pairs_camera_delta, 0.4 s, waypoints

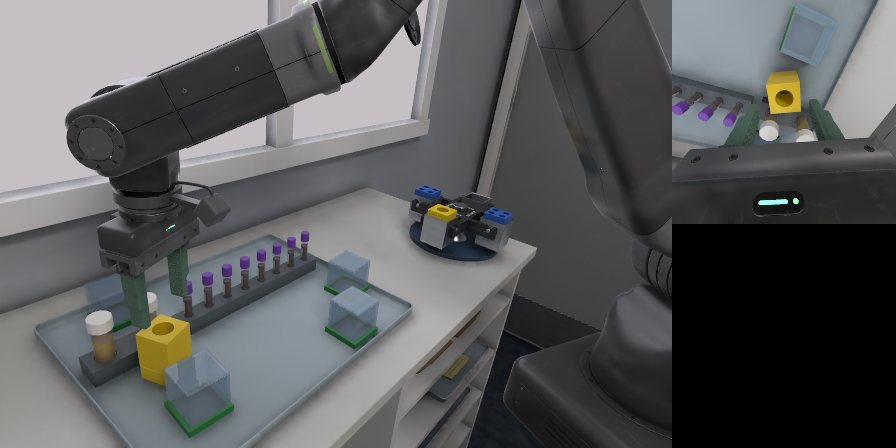R -216 95 531, -8 90 42, -31 38 -87, 60. Base. Camera 1264, 8 -90 -42

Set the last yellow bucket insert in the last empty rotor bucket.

position x=-4 y=+36 z=+17 | base forward=+0 left=+0 turn_left=+0.0
